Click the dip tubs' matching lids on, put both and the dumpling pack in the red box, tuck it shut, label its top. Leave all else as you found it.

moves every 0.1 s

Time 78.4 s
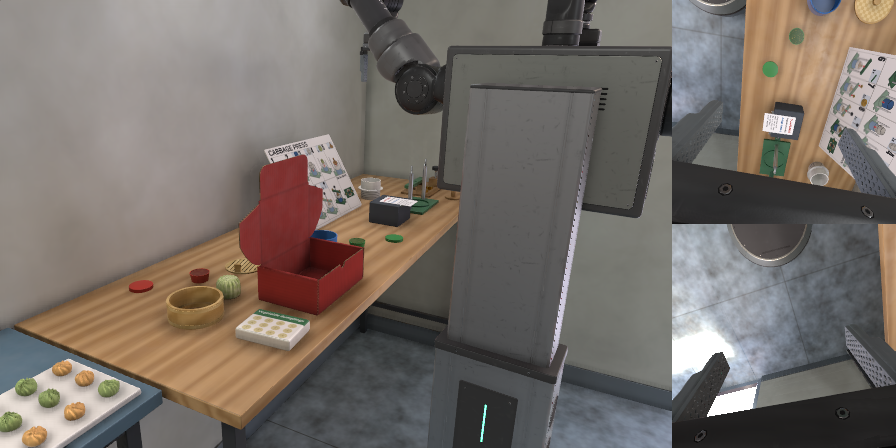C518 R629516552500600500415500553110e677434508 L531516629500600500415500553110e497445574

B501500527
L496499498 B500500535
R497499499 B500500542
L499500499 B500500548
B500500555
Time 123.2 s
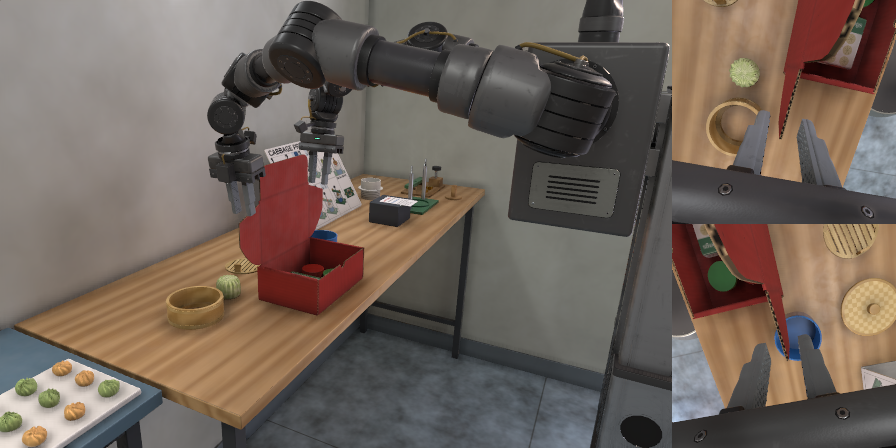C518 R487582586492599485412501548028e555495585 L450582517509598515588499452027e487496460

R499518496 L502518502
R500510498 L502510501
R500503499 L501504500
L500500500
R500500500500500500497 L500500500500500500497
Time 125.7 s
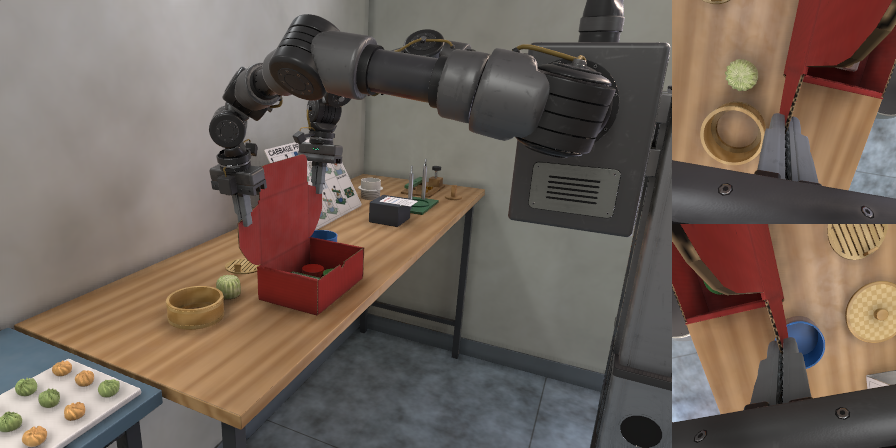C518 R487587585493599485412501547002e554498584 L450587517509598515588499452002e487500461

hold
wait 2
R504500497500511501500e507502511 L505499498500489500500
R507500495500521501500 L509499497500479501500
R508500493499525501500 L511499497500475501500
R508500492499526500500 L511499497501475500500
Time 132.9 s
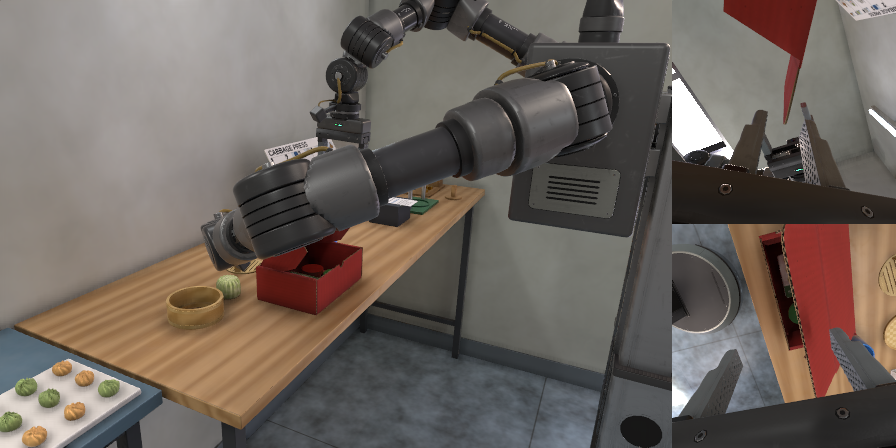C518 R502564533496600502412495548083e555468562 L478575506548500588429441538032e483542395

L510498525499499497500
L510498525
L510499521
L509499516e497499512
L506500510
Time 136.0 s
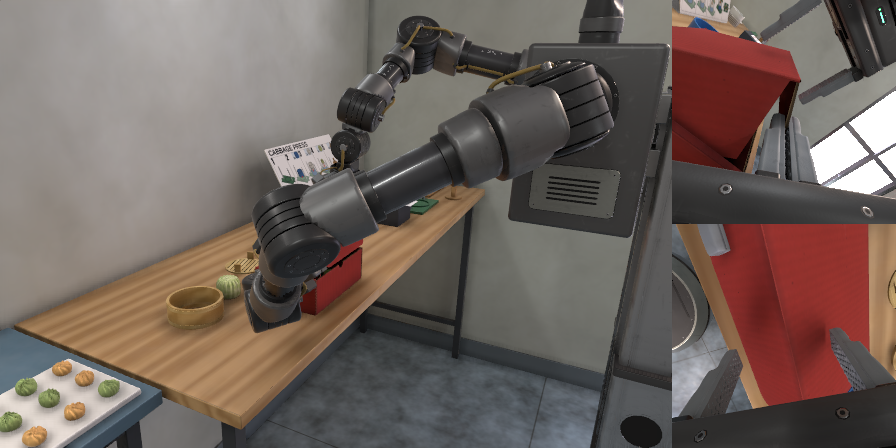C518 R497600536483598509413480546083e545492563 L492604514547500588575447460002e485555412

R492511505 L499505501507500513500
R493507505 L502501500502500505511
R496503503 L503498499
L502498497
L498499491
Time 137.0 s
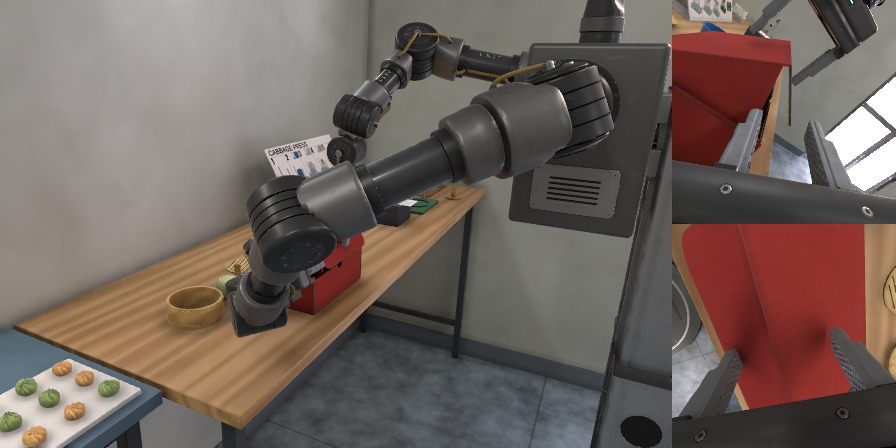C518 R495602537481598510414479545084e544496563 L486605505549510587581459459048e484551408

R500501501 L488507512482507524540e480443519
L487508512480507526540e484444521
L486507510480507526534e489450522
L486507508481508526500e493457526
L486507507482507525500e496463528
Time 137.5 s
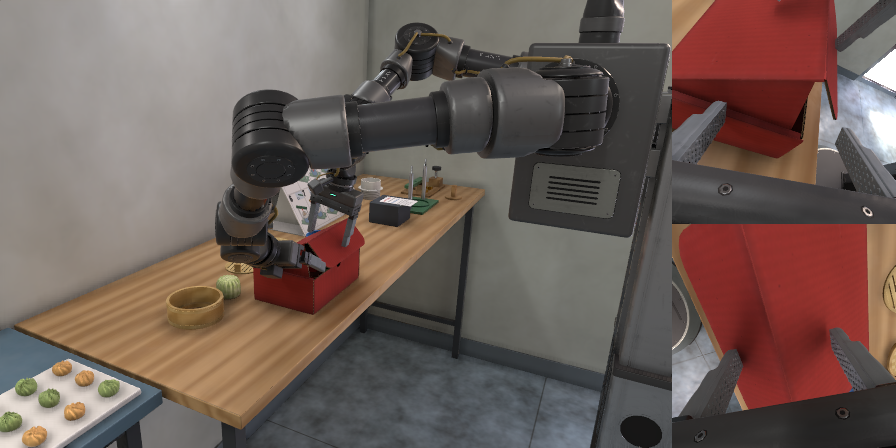C518 R495602538481598510414478545083e544496563 L479609510543559569589484458104e477526419

L486506508482506523500e499468530
L488504507485505519500e500476527
L490503506488504515500e501484523
L495509504492503510500e502500514
L499512505496501505500e500510510
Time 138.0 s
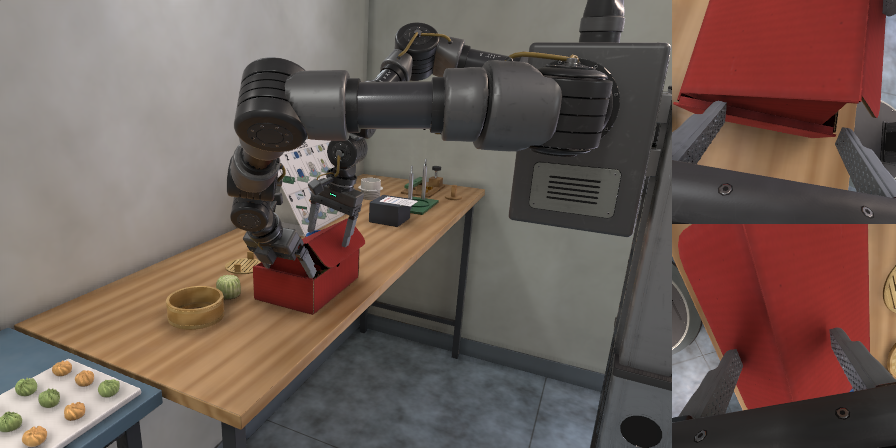C518 R495602538481598510414479545084e544496563 L474612513528581552588499453104e477516430

L501513504498500502500e500514506
L500511502e501512501
L500512501e501513500
L501517499e501515502
L501518499
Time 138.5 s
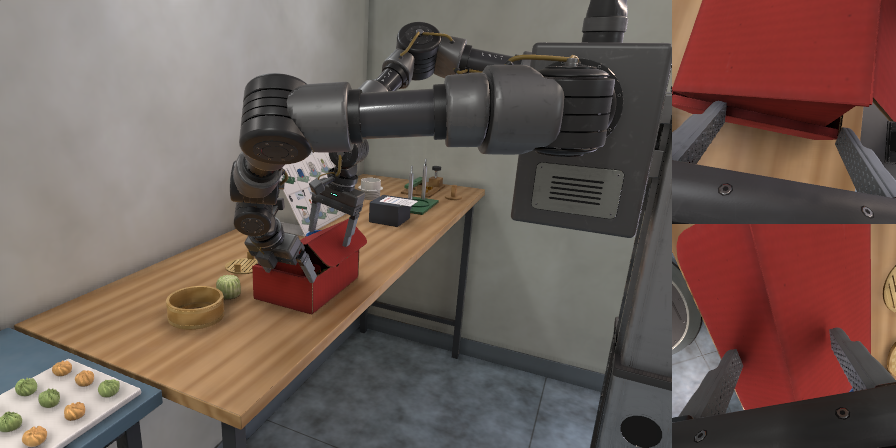C518 R496601537481598511414478545083e544496563 L475615514527581552588500453104e477521431

hold
hold
hold
L501517499498501501500
R493503504
R486507507499500499500e499513504
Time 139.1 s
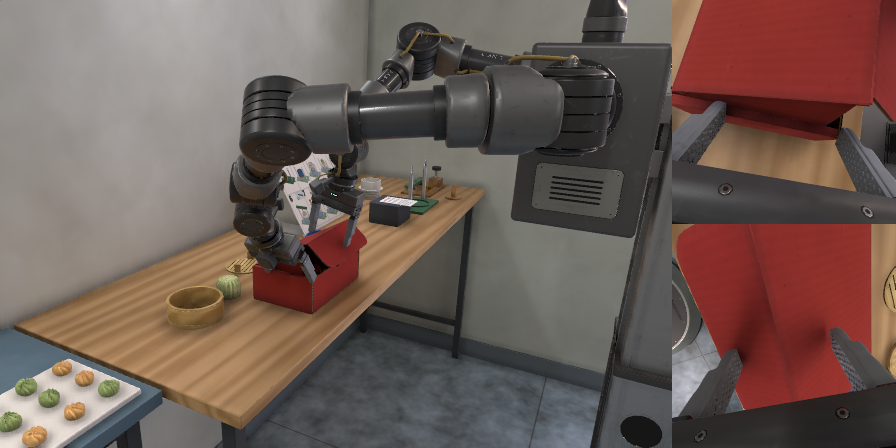C518 R495602537481598510414478545084e544496563 L475615514528581552589500454104e477522430

R480509511e498519504
R478510512499500499500
R482510509
R491511505500500500500
R498512501500500500500
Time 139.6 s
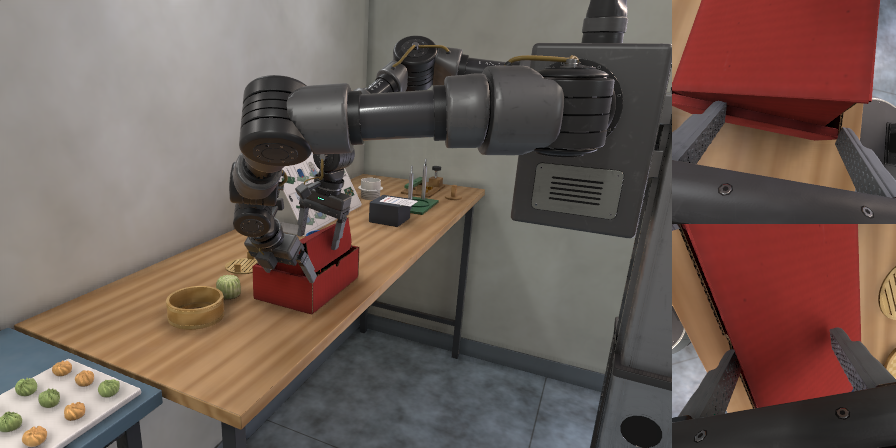C518 R489606541483598509413481546084e543504563 L475615514528581552589500454104e477522430

R500512500500500500500
R501511499499500499500
R503509498499500498500
R505507497498500497500
R507508496498500496500
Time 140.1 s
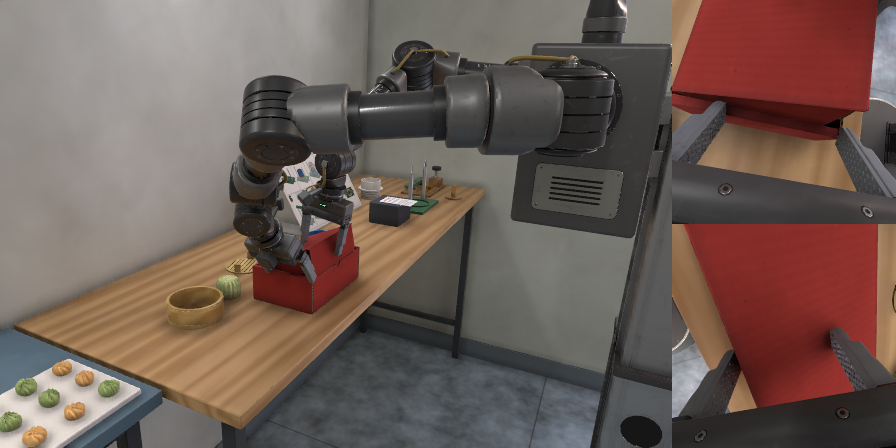C518 R491609540485599508413483546084e543506563 L475615514528581552589500453104e477522430

R508508496497500495505
R507507496497500495500
R507506496497500495500
R506505496498500495500
R506506497497500493509
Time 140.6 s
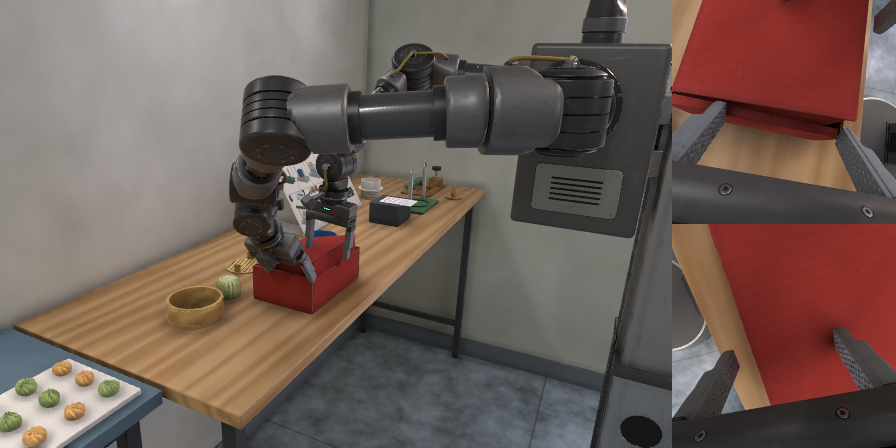C518 R495611538491600504412490547090e542507563 L475615514528581552588500453104e477522430

R506508497494500490500e499514499
R504509498493500488500e498518495
R504508498494500489500e497514492
R503507498496500491500e496511490
R503506498496500493500
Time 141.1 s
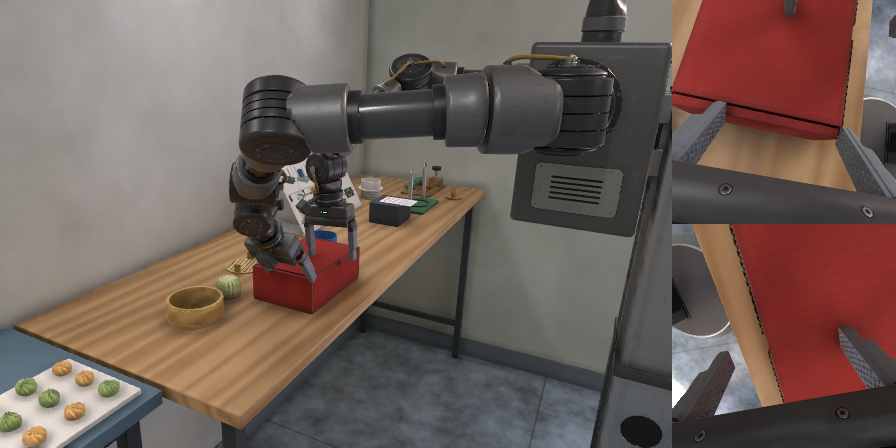C518 R498614536507600496412508547099e541513560 L475615514528581552588500453104e477522430

R502506499497500494500
hold
hold
hold
R503481504498502498460 L501512499
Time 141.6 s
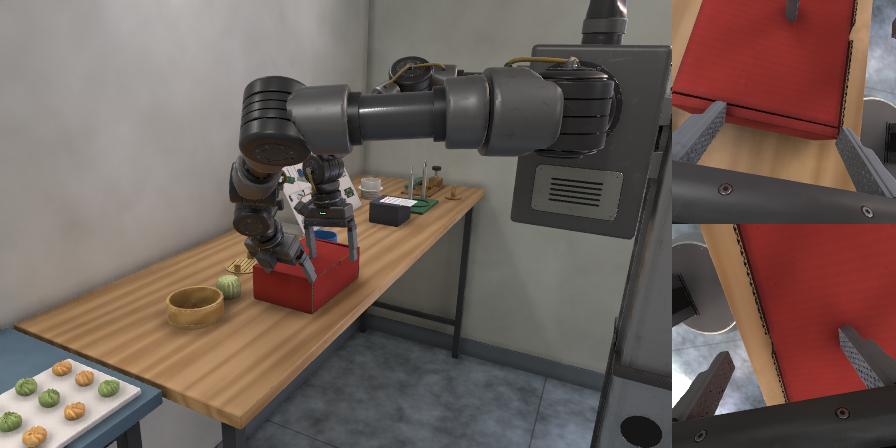C518 R498614536512599494412513547099e541515559 L475615514528581552588500453104e477522430

R508461511496507497460 L501507499
R515465526494518497460 L501502499
R525486538492527497460 L501497500
R530498546490532497472 L501492501
R531500547490533497500 L501488502
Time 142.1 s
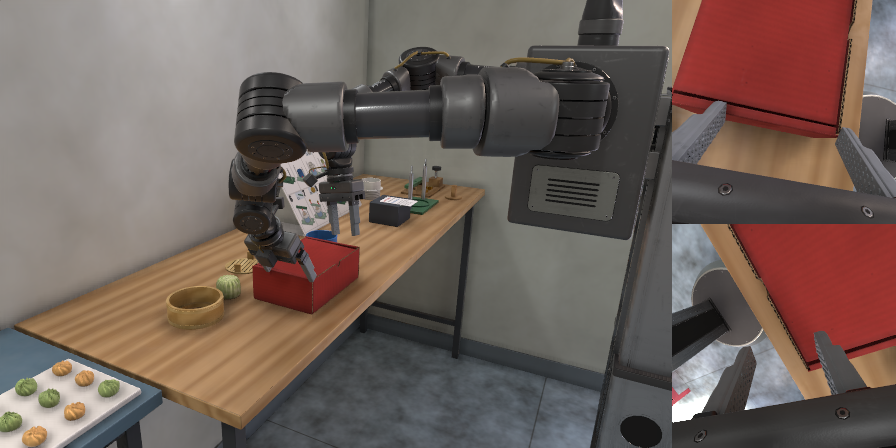C518 R507603549511597479434523571050e553509585 L474614514527582550588500453104e477519430

R531500546490533497500 L501488501
R530500544491533497500 L500488500
R528500544491533497500 L499489500
R528500545491533497500 L498490502500500500460
R528500546490532498500 L498491503500500500460
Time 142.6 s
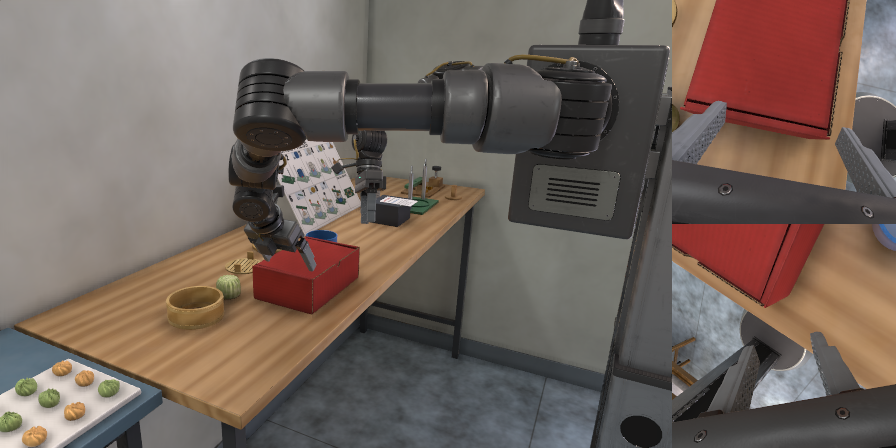C518 R522603573497592460486539591050e581516614 L474608514527582550588500453103e477515429

R528501547490532498500 L498492504500500500460
R528500547491533497500e561509524 L498493504500500500460
R528500546491533498500e561507520 L497493504500500500460
R527500547492532501500 L496494504500500500460
R526501548494532504500 L497496504500500500460
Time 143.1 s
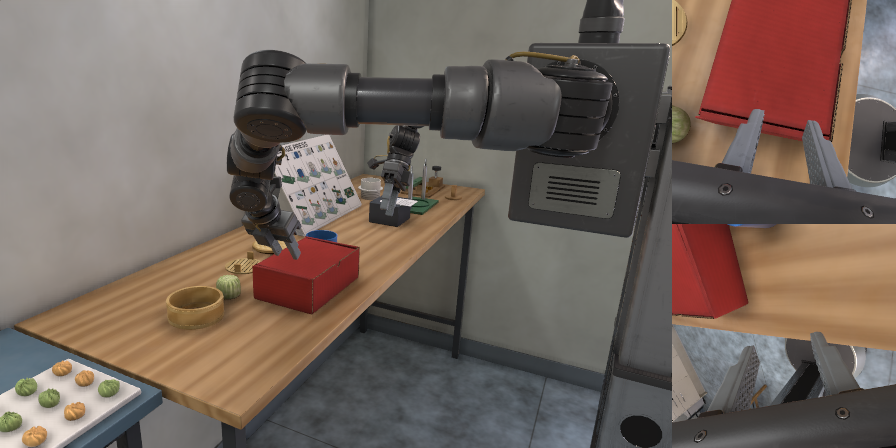C518 R537603598473585454539553576050e614521627 L473604517527582550588500453031e477513431

R526500550496532507500 L498496505500500500469
R526500550497533509500 L498496504
R527499551497533509500 L497496504
R527499551498532509500 L496497504
R527499552498532510500 L496498503
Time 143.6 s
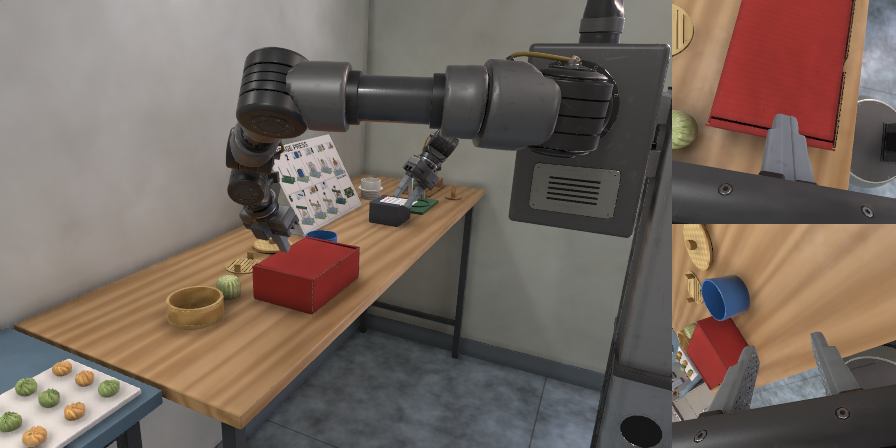C518 R550603625440576475566564540050e648524627 L471602519527582550588500453000e477512433

R527499552498532510500 L497498503
R528500552497533509500 L498497504
R528499552497533509500 L498497504
R529499552498532509500 L497498503
R528500549498530509500 L497498502
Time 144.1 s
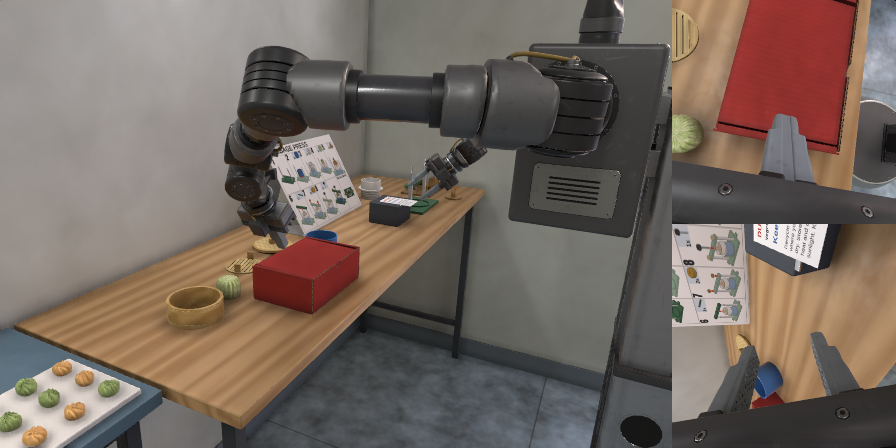C518 R565602653425564513565576496050e666522623 L470600521527582550588500453000e477512435

R524500541499526508500 L498498502
R519500533499521506500 L498498503
R514500525499516504500 L498498503
R511501518499511503500 L498498502
R506501510500506502500 L499499501
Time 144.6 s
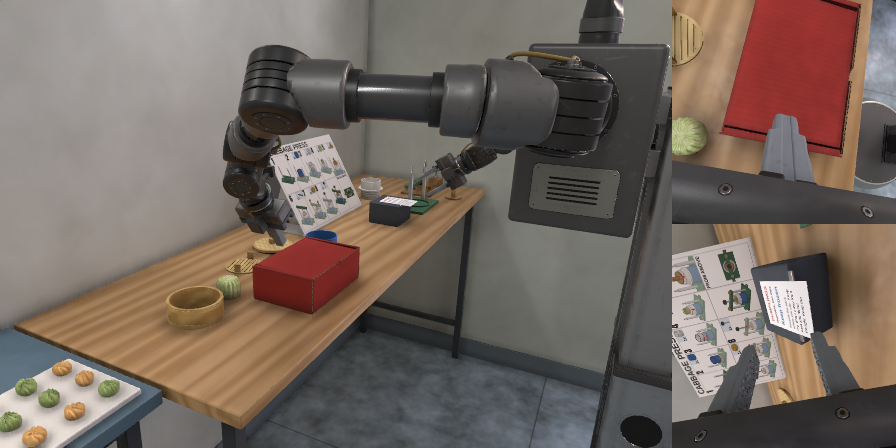C518 R574602669427558538551582474050e669522621 L469599522527582550588500453000e478511436

hold
hold
R500500499
hold
R498508501500500499489
R493523503
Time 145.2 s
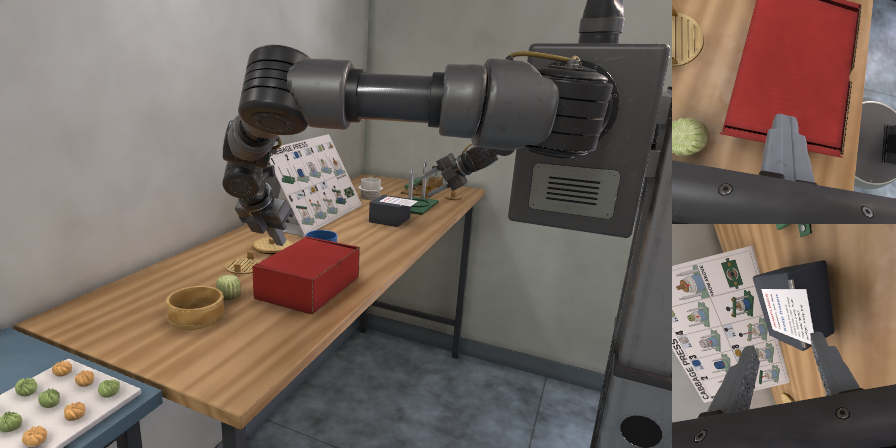C518 R575602670428557539550582473050e668523622 L469599522527582550588500453000e478511436

R487531506e474517508
R482530509
R480522511
R482518508
R485511507
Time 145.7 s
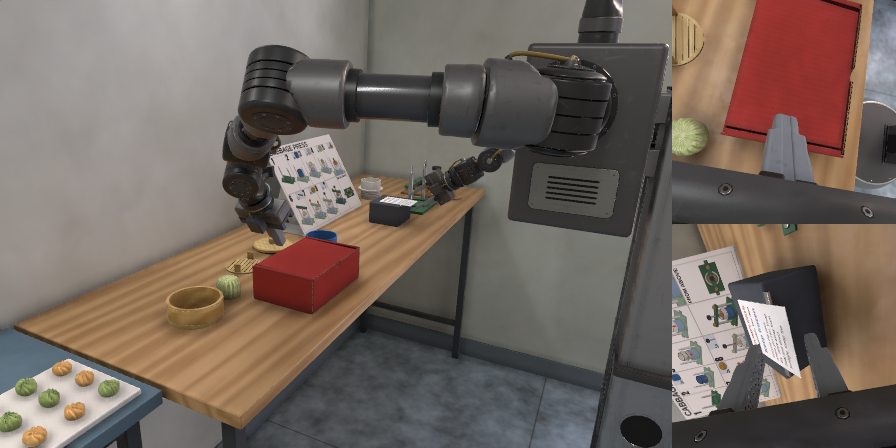C518 R567616674428558539551582473039e654532625 L469599523527582550588500453000e478511436

R489506506
R494500504
R497494502
R499490500
R501488499
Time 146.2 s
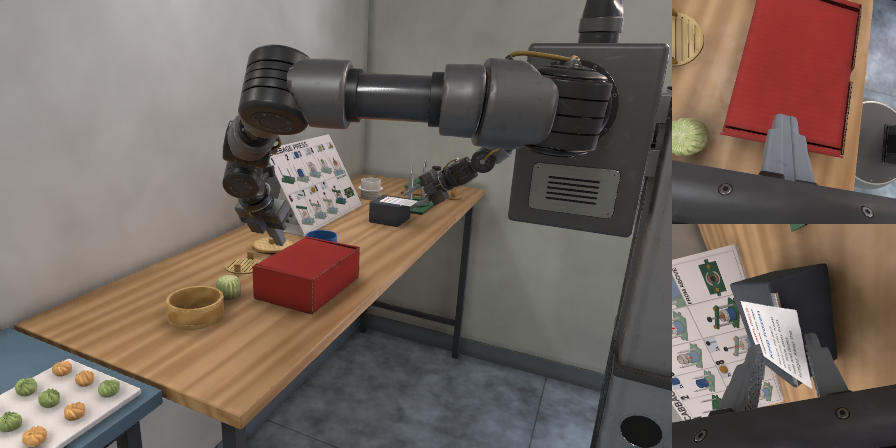C518 R562616677428558539551582473039e652533625 L469599523527582550588500453000e478511436

R500487500
R496486502
hold
R501501499
R505507497500500500480
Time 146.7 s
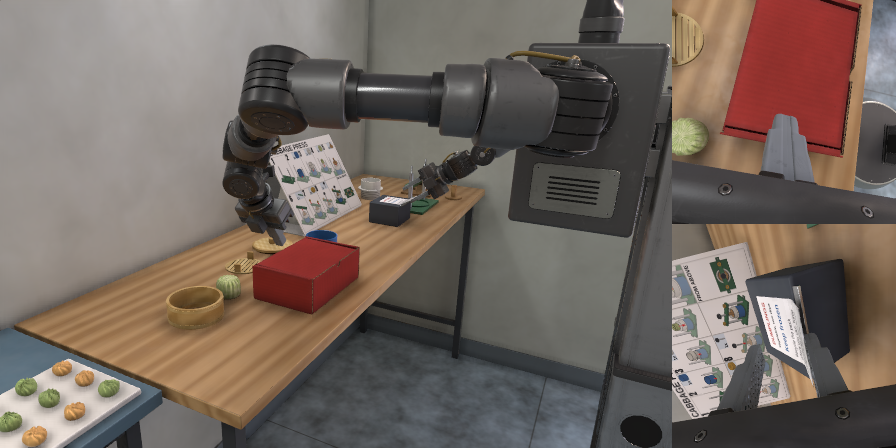C518 R562612677428558539551582473039e653531625 L469599522527582550588500453000e478511436

R507509497
R506507497
R502503498
L500500500
hold
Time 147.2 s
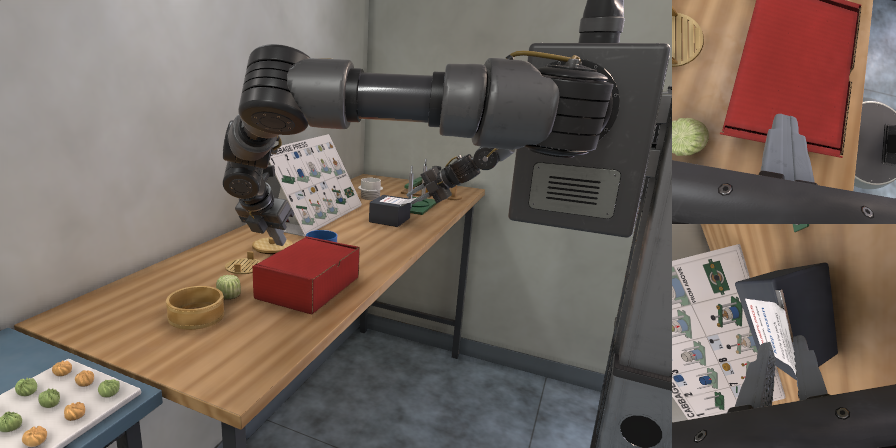C518 R564614676428557539551582473019e654532625 L469599522527582550588500453000e478511436

R500500500500500500481
hold
hold
hold
hold
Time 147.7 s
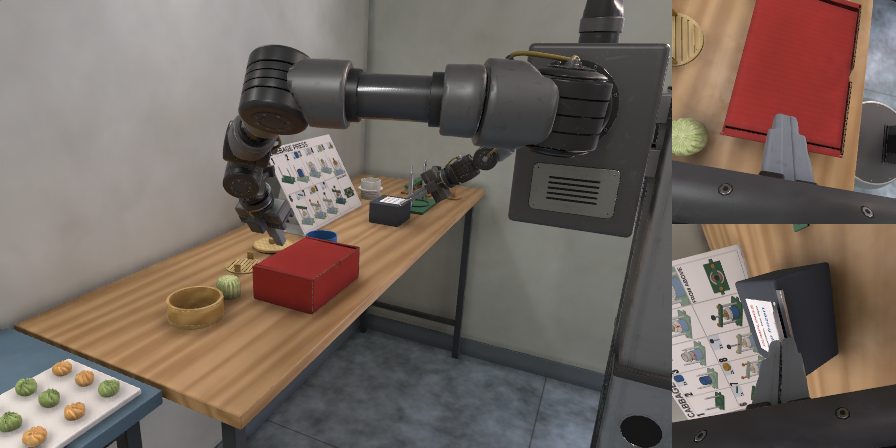C518 R564614676428557539550582473000e654532625 L469599523527582550588500453000e478511436

hold
R504474496
R504452488
R495455469
R478473452
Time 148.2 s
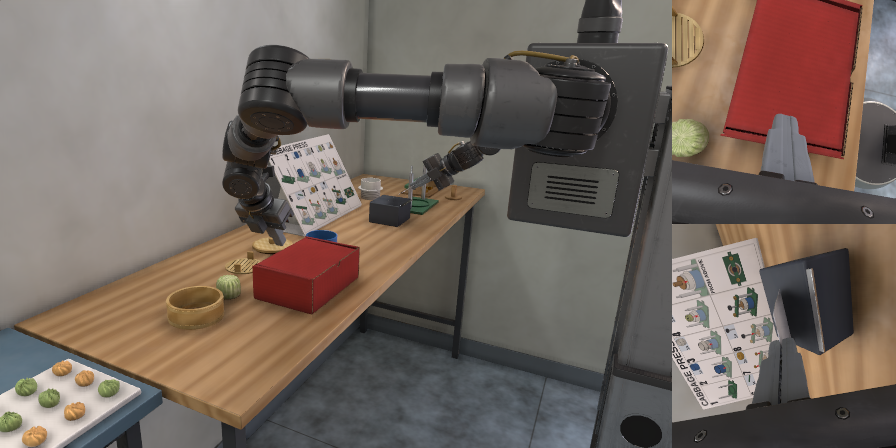C518 R564601670428557539551582473000e662525624 L469599523527582550588500453000e478511437

R467489445500499501500
R464497444
R464499444500500501500e477507506
R465498443
R466496443501500502500
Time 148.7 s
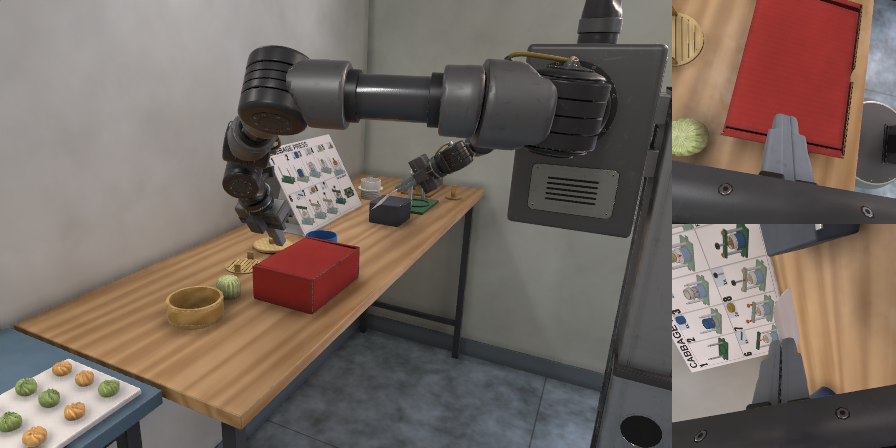C518 R547598641427556539550583473000e653527626 L469600523527582550588500453000e478511436

R466498441
R466499443
R464499443500499501500
R465499444
R466498442501500501500e445521494
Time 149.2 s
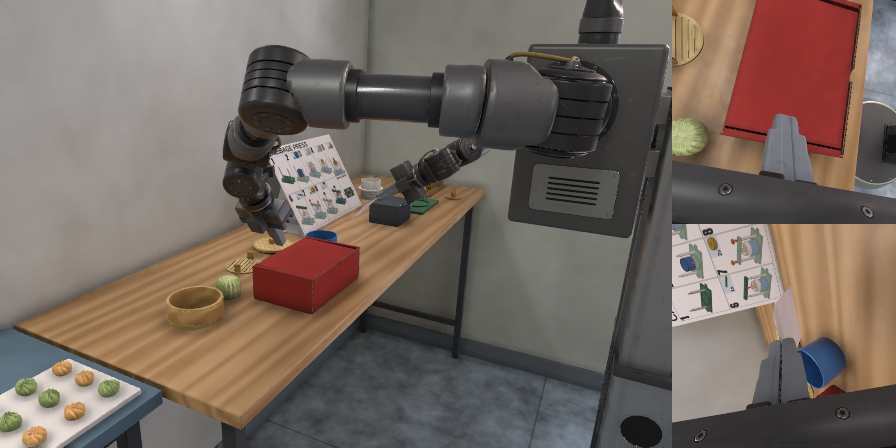C518 R529597611426555539548584474000e632538626 L469599523527582550588500453000e478511436

R466497443e443520490
R466497443501500501500
R465498443
R465499443500500501500
R466499443500500501500
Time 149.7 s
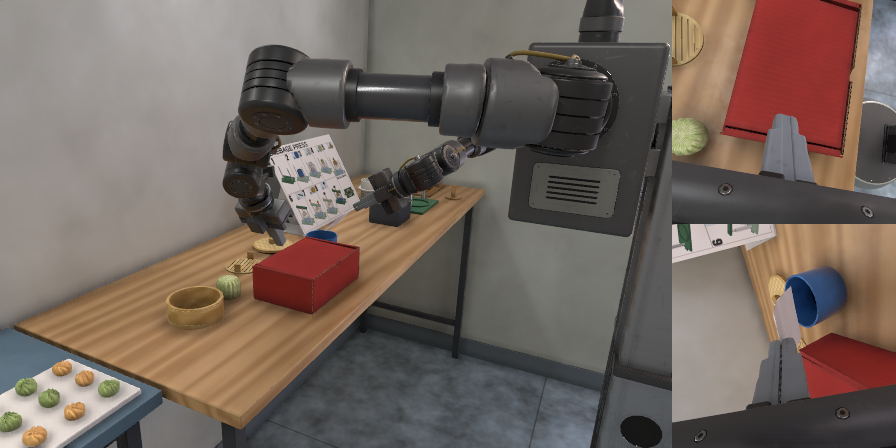C518 R511596581425553540547585475000e603552616 L469599523527582550588500453000e478511437

R466497443501500501500
R466497443501500501500
R467498444
R470498449500499501500
R475498457
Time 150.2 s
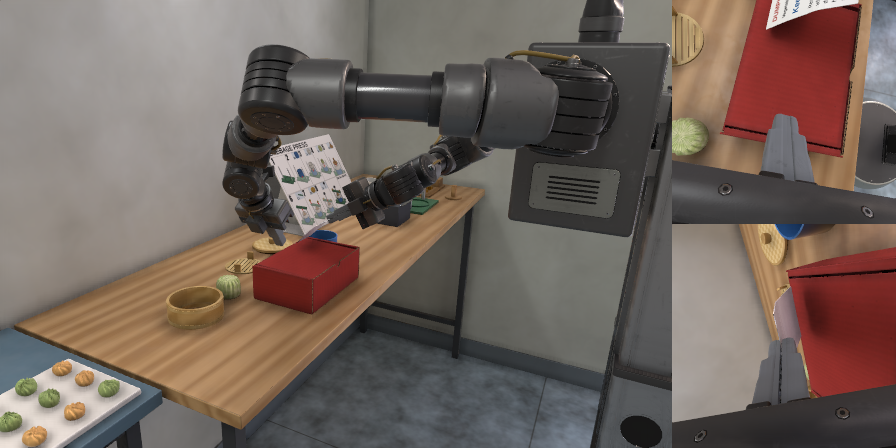C518 R496595554425552541546586476000e577561595 L469599522527582550588500453000e478511437

R481498468500500501500
R487499476500500501500
R493499487
hold
R500500500
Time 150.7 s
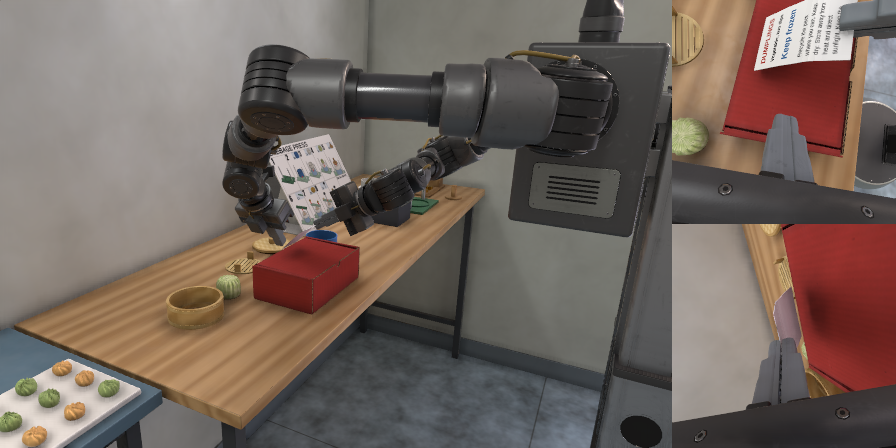C518 R488595541424551541545586476000e569562586 L469599522527582550588500453000e478511437

hold
hold
R497510500 L504501517
R494519500 L509503534
R498523499500501499500 L511504543
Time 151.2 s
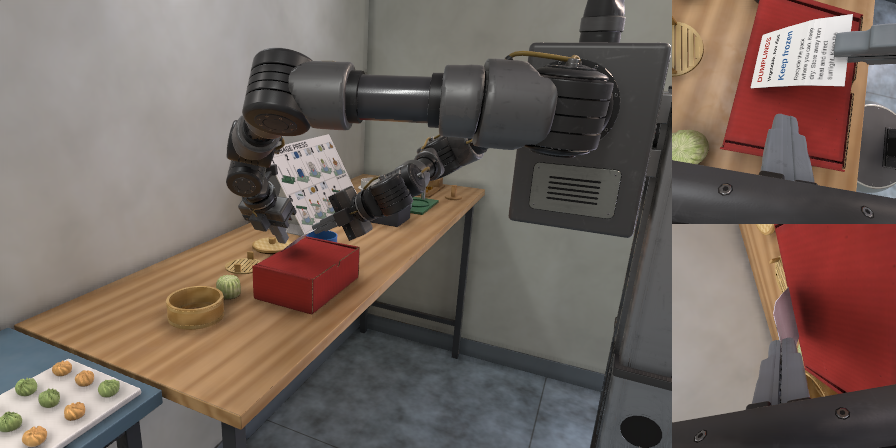C518 R487599541424551540545586476000e568561586 L470600529527582550588500453000e479513443

R505522498499501498500 L511504542
R509520496 L510503536
R509517495499500499500 L508502529501500500500
R508514494 L506502522
R507513495 L504504518
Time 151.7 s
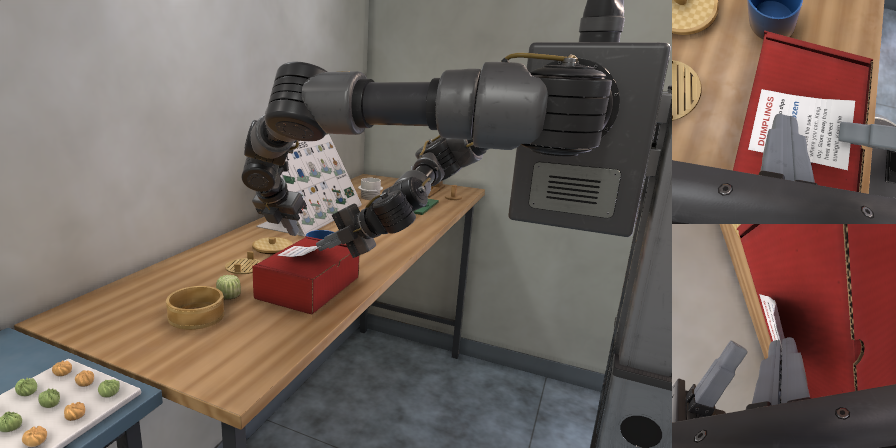C518 R490609539425553540546585475000e567562584 L475601547528582551588499453000e485517459

R504508498 L502515511
L501527504
L501528500
L500521500
L500514500
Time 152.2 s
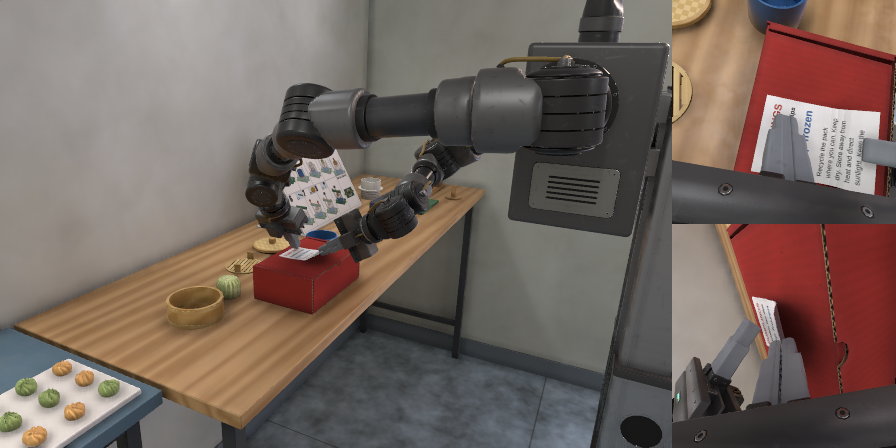C518 R491611538425553540546585475000e566562583 L475612550528582551588499453000e488526464

L501509500
R500500500 L500506500
L500507500
L500508500
hold
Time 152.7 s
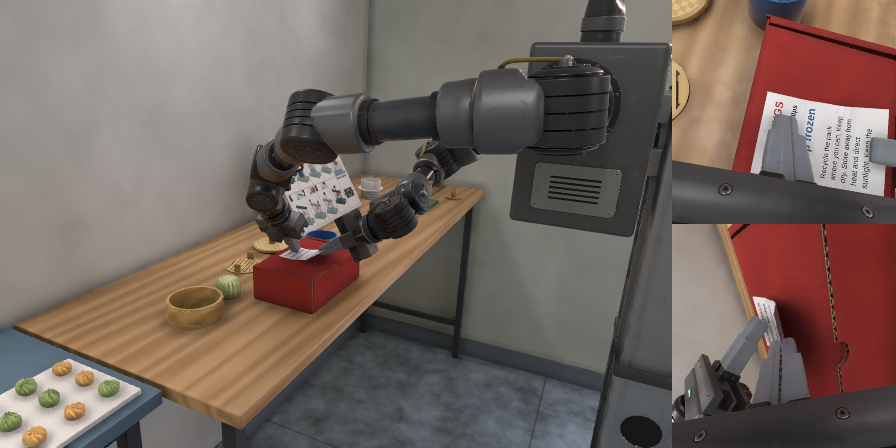C518 R491611539425552541546585475000e566562583 L475614549527581551588500453000e488527464

hold
R500501500500500500514
hold
hold
R500500500
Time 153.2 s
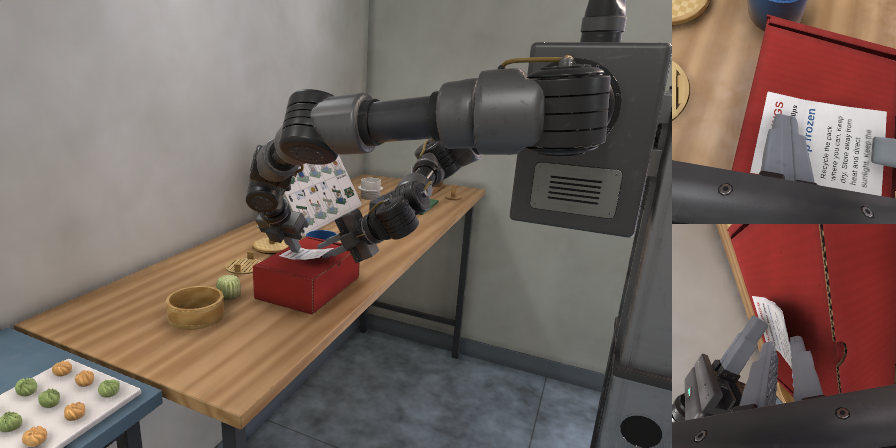C518 R492611538425552541546585475014e566561583 L475614549528581552588500453000e488528464

hold
hold
R502499499
R508494496
R515489492
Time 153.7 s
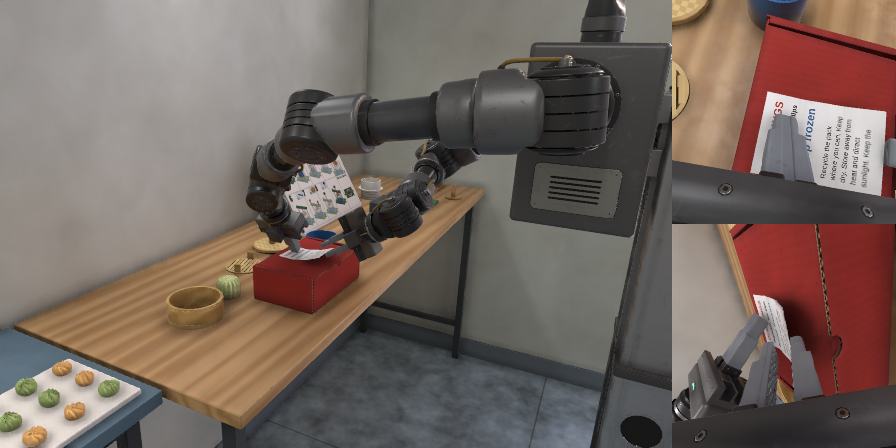C518 R494609537425552540546585475014e566561583 L475614549528581552588500453000e488528464

R521485489
R518487490e498497501
R508494495e495494500
R501499499500500499500e493492499
Re492490499
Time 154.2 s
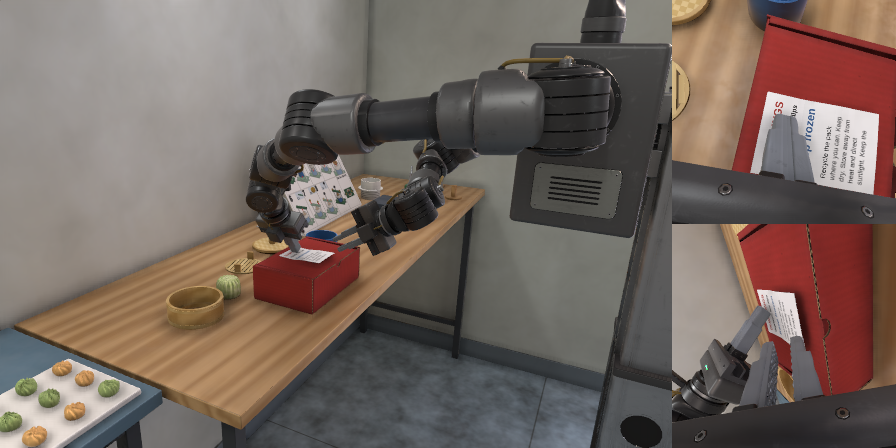C518 R501604533425553540547585475014e565559584 L475614549527581552588500453000e488528464

R501498504500500500540 L500506500
R511487516500500500540 L500499500
R521477527500500500540 L504494498
R527471533500500500540 L518495491
R529470531500500500540e521478534 L529499485
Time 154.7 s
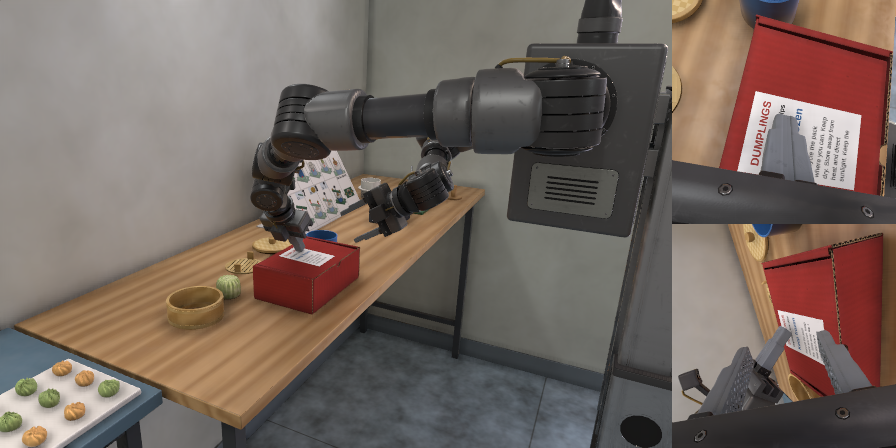C518 R509595545425553540547585475068e569552594 L480613548527582551588500453000e486525461

R526472527500500500540 L522504486
R521477523500500500535 L508506494
R516482520 L500508499
R511487516 L499507501
R506494509 L500507501
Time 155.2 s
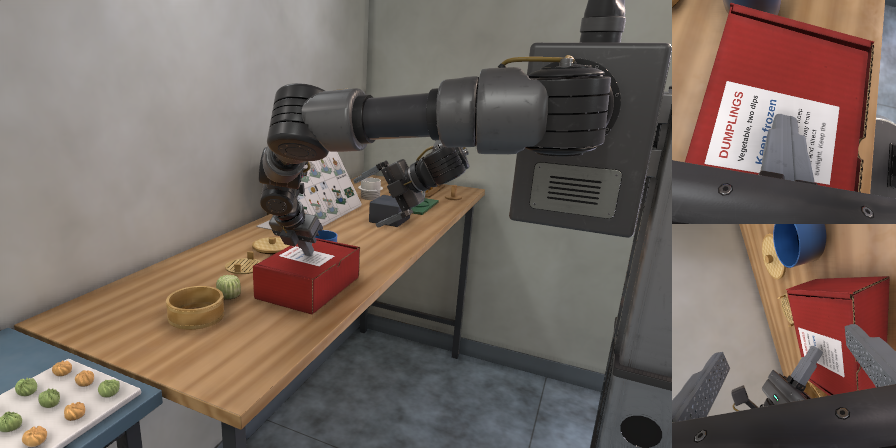C518 R518585554425553540547585475110e579545606 L484614545527581551588500453000e484525457

L500505501
R498501501 L500498501
L503492499
L517494491
L529500484
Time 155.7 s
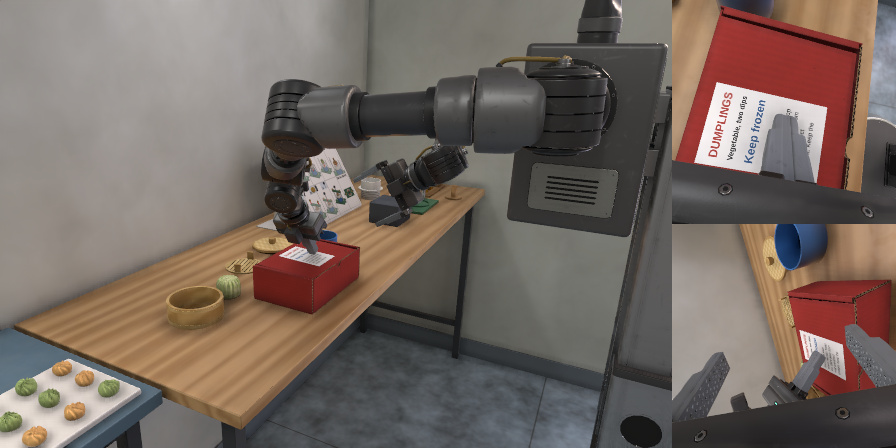C518 R518585555425553540547585475110e580544607 L488613543527582551588500453000e483523455

L523505486
L508506494
L500507500
L500507502
L500506501
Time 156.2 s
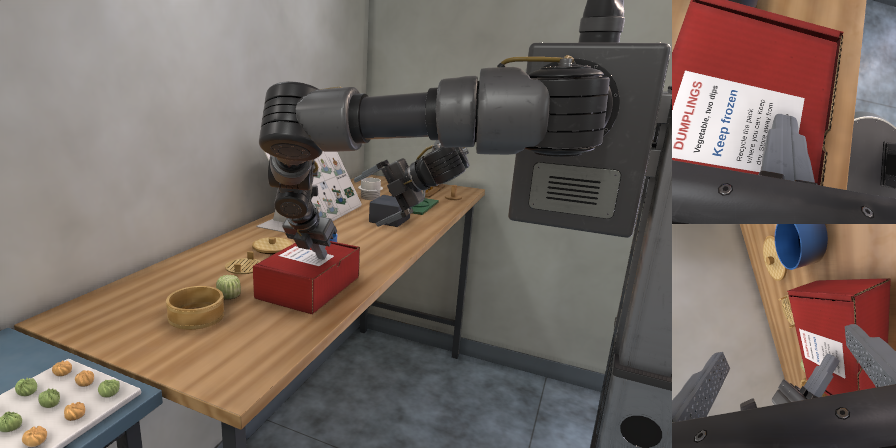C518 R519584555425553540547585475110e580544607 L492614540527581551588500453000e482524451

hold
hold
hold
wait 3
R499501502
hold
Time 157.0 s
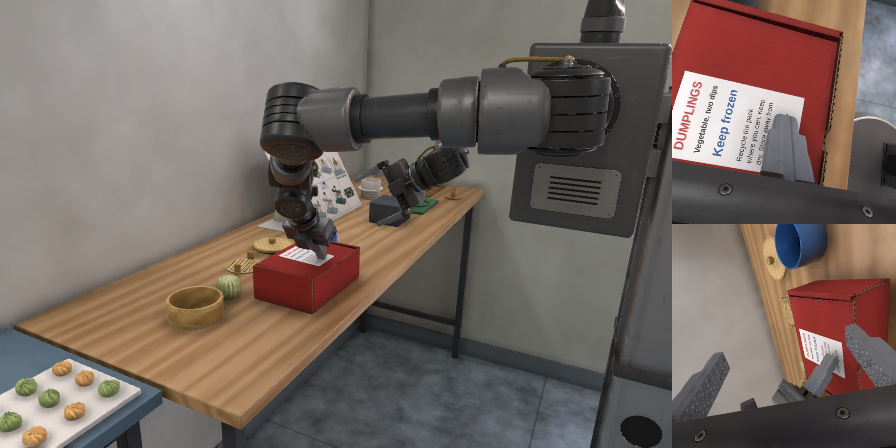C518 R519584555425553540547585475110e580544607 L492614540527581551588500453000e482524451

hold
L500504500
L500491500
L499475498499500500540
L494462490500501500540
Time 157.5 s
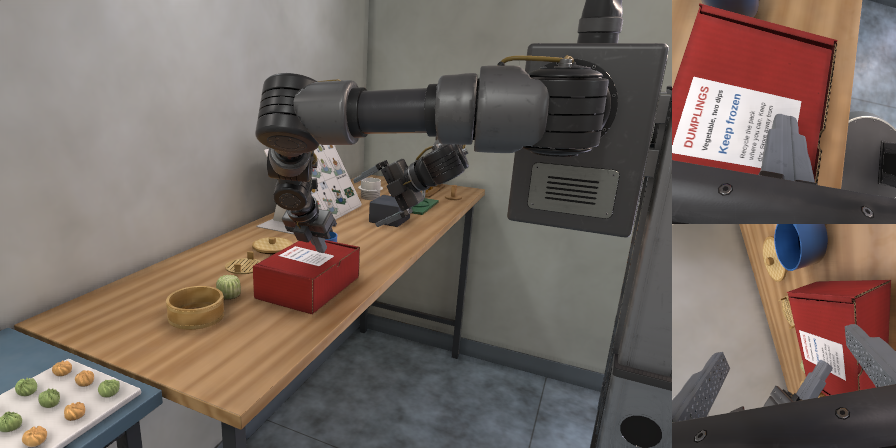C518 R518585556425553540547585475110e580544607 L491608540527582551588500453000e481521450

L489460479500501500540
L485461472500500500540e492466471
L483464470500500500540e494469470
L484469473500500500540
L486473476500500499540
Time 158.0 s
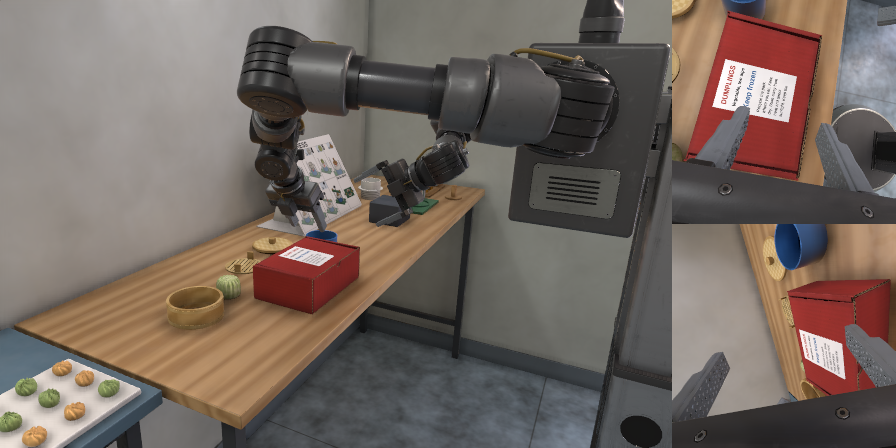C518 R518585555425553540547585475110e580544607 L484589526527582551588500453071e478505435

R500500500 L490478481500500499540
L493484485499500500532
L496490492
hold
hold
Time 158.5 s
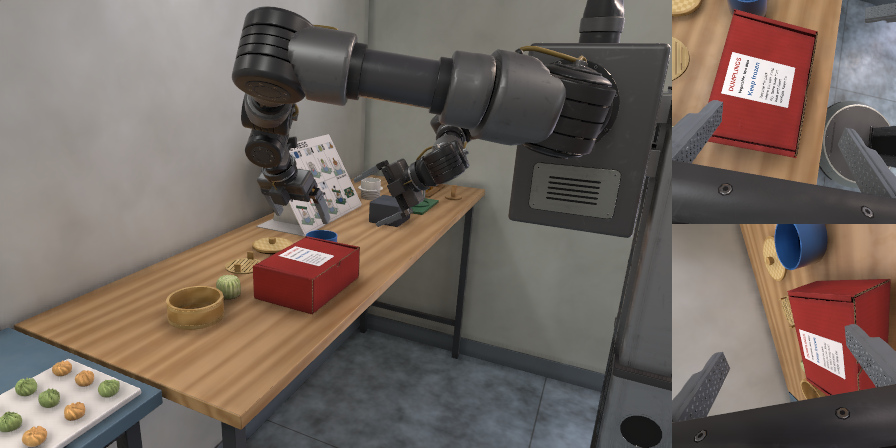C518 R519585555425553540547585475110e580544607 L481583521527582550588500453110e478500429

hold
hold
hold
hold
hold
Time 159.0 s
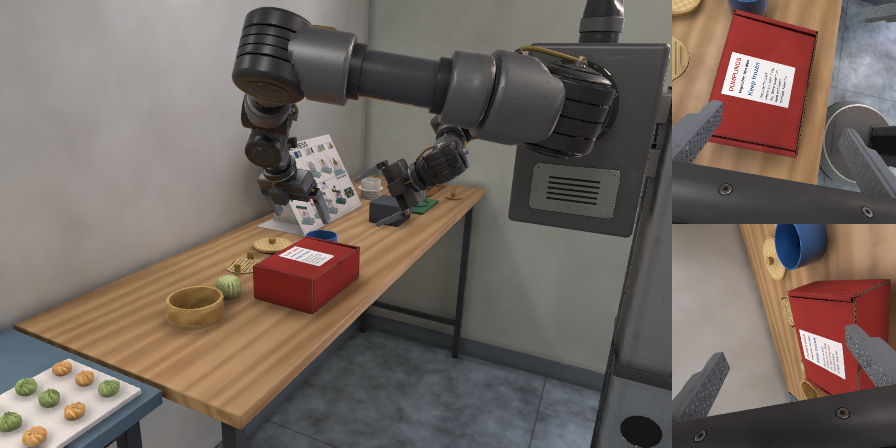C518 R518585555425553540547585475110e580544607 L481583521527582550588500453110e478500429

hold
hold
hold
hold
hold
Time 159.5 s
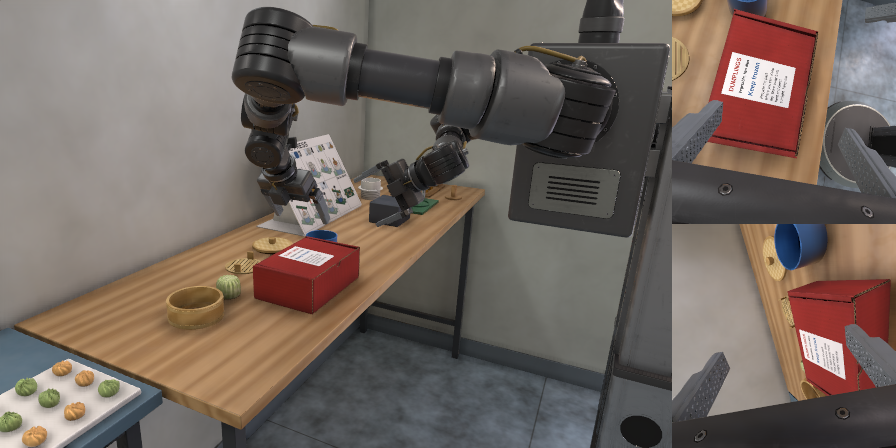C518 R518585555425553540547585475110e580544607 L481583521527582550588500453110e478500429

done
